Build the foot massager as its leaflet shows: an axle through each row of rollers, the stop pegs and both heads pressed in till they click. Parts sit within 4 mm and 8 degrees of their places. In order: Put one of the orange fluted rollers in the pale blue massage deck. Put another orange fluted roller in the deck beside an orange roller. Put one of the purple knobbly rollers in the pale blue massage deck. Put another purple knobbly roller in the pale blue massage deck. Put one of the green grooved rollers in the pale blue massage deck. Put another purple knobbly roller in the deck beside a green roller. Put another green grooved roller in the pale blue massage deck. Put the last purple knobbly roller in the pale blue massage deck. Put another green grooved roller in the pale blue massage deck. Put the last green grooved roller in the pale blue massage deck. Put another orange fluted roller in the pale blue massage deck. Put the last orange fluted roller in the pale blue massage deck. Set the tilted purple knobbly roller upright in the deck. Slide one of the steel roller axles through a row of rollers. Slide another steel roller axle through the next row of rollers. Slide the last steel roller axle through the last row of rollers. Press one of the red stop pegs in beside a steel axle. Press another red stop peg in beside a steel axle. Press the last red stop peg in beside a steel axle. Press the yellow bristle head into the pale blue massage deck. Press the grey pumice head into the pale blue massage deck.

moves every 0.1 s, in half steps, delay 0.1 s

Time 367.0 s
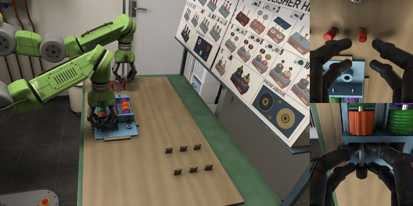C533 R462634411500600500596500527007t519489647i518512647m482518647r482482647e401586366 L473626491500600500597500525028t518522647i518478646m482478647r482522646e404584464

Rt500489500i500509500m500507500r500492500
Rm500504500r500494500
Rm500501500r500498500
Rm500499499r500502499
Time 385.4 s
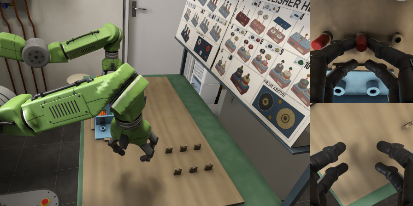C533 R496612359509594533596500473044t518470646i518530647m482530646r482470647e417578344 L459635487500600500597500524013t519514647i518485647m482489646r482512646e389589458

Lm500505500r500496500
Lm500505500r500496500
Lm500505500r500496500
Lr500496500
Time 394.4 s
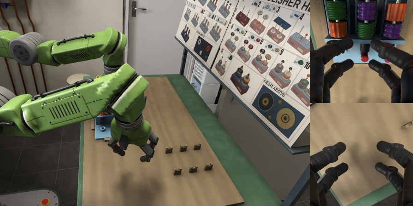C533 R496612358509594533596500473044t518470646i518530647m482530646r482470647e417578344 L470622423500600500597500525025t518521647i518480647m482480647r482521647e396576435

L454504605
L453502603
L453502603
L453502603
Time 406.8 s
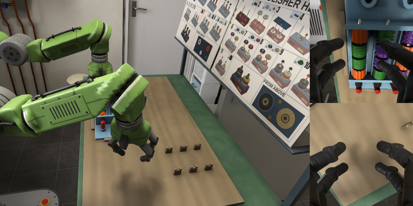C533 R496612358509594533596500473044t518470646i518530647m482530646r482470647e417578344 L454622449500600500597500525052t519534647i518467647m482466646r482534646e379582446

L472502611
L472500611
L474502608
L474500608
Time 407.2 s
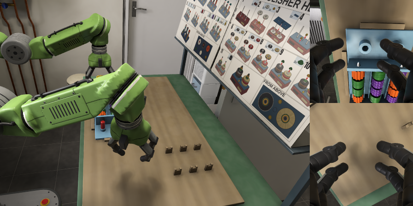C533 R496612359509594533596500473044t518470646i518530647m482530646r482470647e417578344 L449623471500600499597500525052t519534647i518466647m482466646r482534646e378583452

L472500609
L472500609e509496535
L474500606e511494539
L475502600e511496539
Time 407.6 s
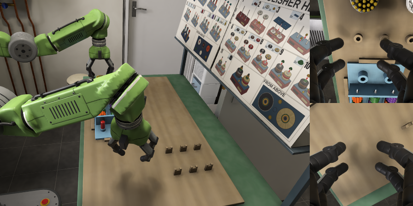C533 R496612359509594533596500473044t518470646i518530647m482530646r482470647e417578344 L444623491500600499597500525052t519534647i518466647m482466646r482534646e379583457

L480508575
L486512548
L493510521
hold
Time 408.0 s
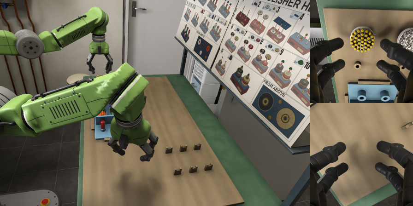C533 R496612359509594533596500473044t518470646i518530647m482530646r482470647e417578344 L440625507500600499597500525052t519534647i518466647m482466646r482534646e380583463

hold
hold
hold
hold
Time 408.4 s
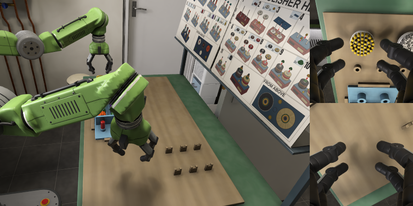C533 R495612359509594533596500473044t518470646i518530647m482530646r482470647e417578344 L440625508500600500597500525052t519534647i518466647m482466646r482534646e380584464

L500498498
hold
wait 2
L500512498
L500526498
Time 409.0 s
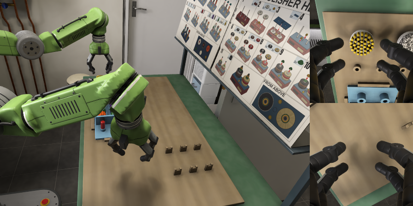C533 R495612359509594533596500473044t518470646i518530647m482530646r482470647e417578344 L440626507500600500597500525052t519534647i518466647m482466646r482534646e380584464

L500534498
L498538498
L498540498
L496538499t500497500i500503500m500502500r500497500
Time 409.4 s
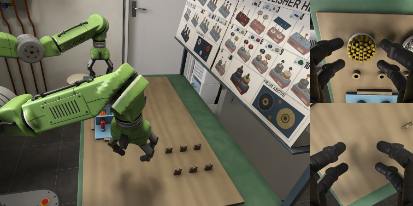C533 R496612359509594533596500473044t518470646i518530647m482530646r482470647e417578344 L440634507500600500597500525052t519534647i518466647m482466646r482534646e380589463

L498528500t500494500i500505500m500505500r500495500
L498518500i500505500
Lt500495500i500505500m500504500r500495500
Lt500497499i500504499m500503500
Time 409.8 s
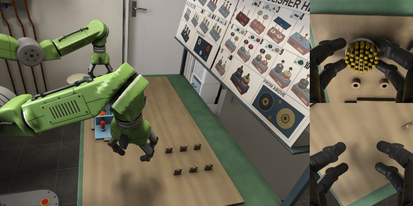C533 R496612359509594533596500473044t518470646i518530647m482530646r482470647e417578344 L440638507500600500597500525041t519528647i518471647m482470646r482529647e379591463

Lt500491497i500512497m500511497r500488497
Lt500495500i500504500m500504500r500496500
Lt500499501i500499501m500507501r500500501
Lt500492498i500513497m500512498r500487497
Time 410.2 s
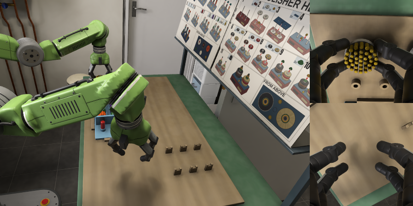C533 R496612359509594533596500473044t518470646i518530647m482530646r482470647e417578344 L440638507500600500597500525034t519525646i518475646m482474646r482525646e379591463

Lt500480492i500530488m500528489r500470488
Lt500475489i500535483m500533484r500464483
Lt500481492i500528488m500526488r500472488
Lt499482493m500526489
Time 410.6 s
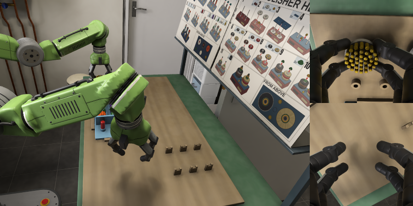C533 R496612359509594533596500473044t518470646i518530647m482530646r482470647e417578344 L440638507500600500597500525030t519523646i518477646m482477646r482523646e379591463

hold
hold
L498492498
L498484498
L498466500
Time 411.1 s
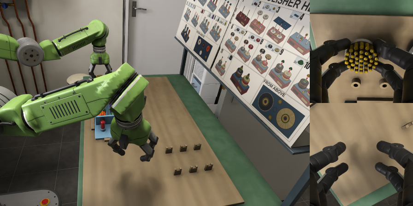C533 R496612359509594533596500473044t518470646i518530647m482530646r482470647e417578344 L440637507500600500597500525030t519523646i518477646m482477646r482523646e379591463

L501450496
L517442474
L534448449
L549464431
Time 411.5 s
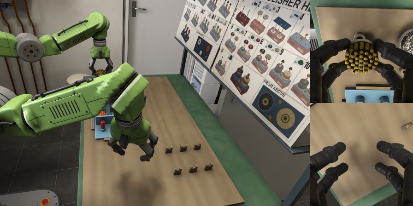C533 R495612359509594533596500473044t518470646i518530647m482530646r482470647e417578344 L443628504500600501597500525030t519523646i518477646m482477646r482523646e380586463

L556480422t499481492i500529487m500527488r500470487
L560490417
L558492418
L558492420t499478491i500533485m500531486r500467485
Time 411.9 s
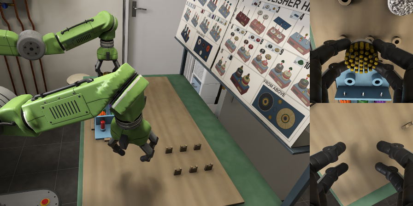C533 R496612359509594533596500473044t518470646i518530647m482530646r482470647e417578344 L456624486500600501597500525030t519523646i518477646m482477646r482523646e387581458

L558492420
L558498420t499475489i500536482m500535483r500463482
L554506424t499474488i500538480m500536481r500462480
L535526447
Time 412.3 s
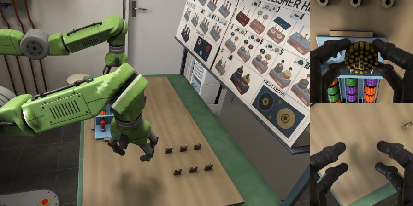C533 R496612359510594533596500473044t518470646i518530647m482530646r482470647e417578344 L468624470499600501597500525029t519523646i518477646m482477646r482523646e395578453

L517540476
L501532494
hold
hold
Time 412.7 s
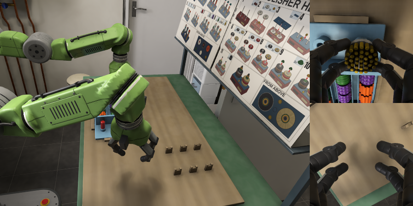C533 R496612359509594533596500473044t518470646i518530647m482530646r482470647e417578344 L471630467500600500597500525029t519522645i518477646m482477646r482523646e396581452

hold
L498504502
L498510502
L498512502
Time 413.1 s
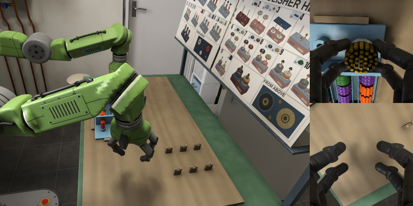C533 R496612358509594533596500473044t518470646i518530647m482530646r482470647e417578344 L471631467500600500597500525029t519522645i518477646m482477646r482523646e396582452

L498512500
L498512500
L496514501
L498520502
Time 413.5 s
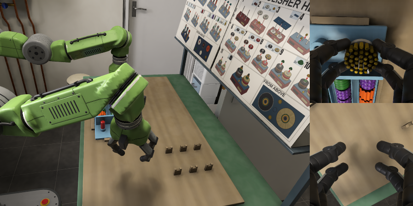C533 R495611358510594533596500473044t518470646i518530647m482530646r482470647e417578344 L470633467500600500597500525029t519522645i518477645m482477645r482523645e396583452

L498524502
L498526500
L498528500
L498528502
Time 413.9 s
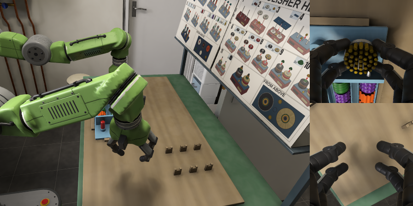C533 R495611358510594533596500473044t518470646i518530647m482530646r482470647e417578344 L471635467501600501597499525029t519522645i518477645m482477645r482522645e396584452

hold
L496520501
hold
L496518501
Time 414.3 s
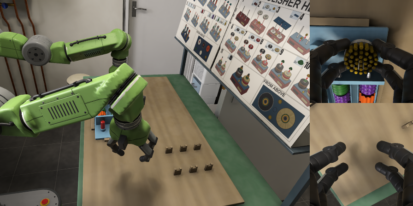C533 R495612358510594533596500473044t518470646i518530647m482530646r482470647e417578344 L471635467501600501597499525029t519522645i518477645m482477645r482522645e396584452

L496508501
L496500501t500481492i500530487m500529488r500471487
L498496500t500493498i500511497m500510497r500489497
Lt500501500i500500501m500500501r500500501
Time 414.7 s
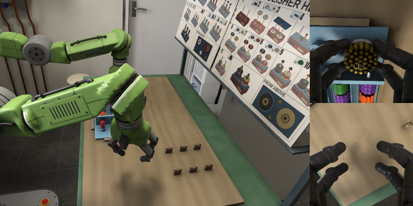C533 R496612359509594533596500473044t518470646i518530647m482530646r482470647e417578344 L471635467500600500597500525030t519522645i518476645m482476645r482523645e396583452

Li500499500m500499500r500501500
L496498501t500502500i500499500m500499500r500501500
Lt500502499i500499499m500499499r500501499
Lt499505500i500495500m500495500r500505500
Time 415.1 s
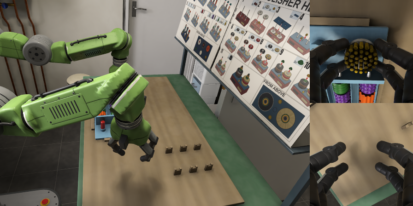C533 R496612359509594533596500473044t518470646i518530647m482530646r482470647e417578344 L471634467500600500597500525035t519525645i518474646m482474646r482525646e395583452

L498496500t499507500i500494500m500494500r500507500
L498490500t499505501i500494501m500494501r500507501
L496468501t500503501i500497501m500497501r500504501
L495448509
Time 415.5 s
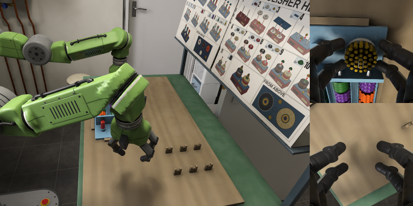C533 R496612359509594533596500473044t518470646i518530647m482530646r482470647e417578344 L470632467500600500597500525048t518531646i518468646m482468646r482532646e395582452

L493444539
L489454572t500502500i500498500m500498500r500502500
L485474599
L484492609
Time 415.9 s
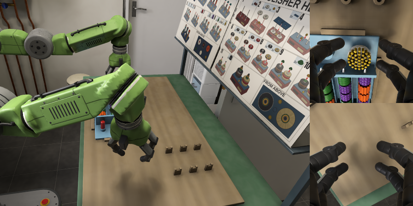C533 R495612358509594533596500473044t518470646i518530647m482530646r482470647e417578344 L469623479500600500597500525050t519533646i518467647m482467646r482533647e397577457

L483502613
L483500611
L482500609
L483502601
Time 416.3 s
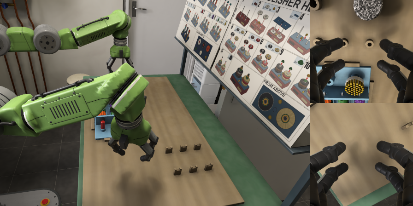C533 R496612359509594533596500473044t518470646i518530647m482530646r482470647e417578344 L466623500500600500597500525052t519534646i518466647m482466646r482534647e398577465

L488508576
L492512547
Re504498499 L495510521e506514511
hold
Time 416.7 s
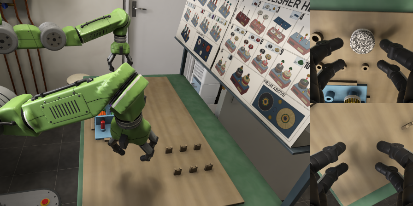C533 R496611359510594533596500473044t518470646i518530647m482530646r482470647e417578344 L464625514500600500597500525052t519534646i518466647m482466646r482534647e400577473

hold
hold
hold
hold
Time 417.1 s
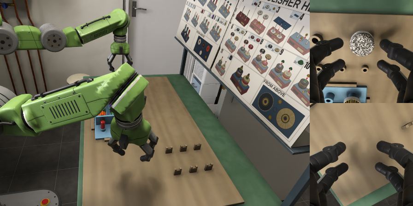C533 R495612359509594533596500473044t518470646i518530647m482530646r482470647e417578344 L464625514500600500597500525052t519534646i518466647m482466646r482534647e400577473

L502512498
L501524496
L499534496500502500500
L498538498
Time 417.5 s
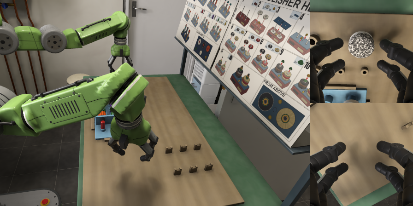C533 R496612359509594533596500473044t518470646i518530647m482530646r482470647e417578344 L465629514500600500597500525052t519534646i518466647m482466646r482534647e400579473

L498540498
L498538500t500498500i500503500m500502500r500497500
L498528498t500496500i500505500m500505500r500495500
L498516500i500505500
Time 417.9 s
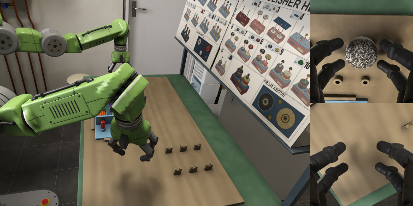C533 R496612359509594533596500473044t518470646i518530647m482530646r482470647e417578344 L465637514500600500597500524050t519533646i518467647m482467646r482533647e400582473

L498506498t500496500i500505500m500505500r500495500
Li500505499m500504499r500496499
Lt500489498i500517496m500516496r500483496
Lt500497500i500504500m500504500r500496500
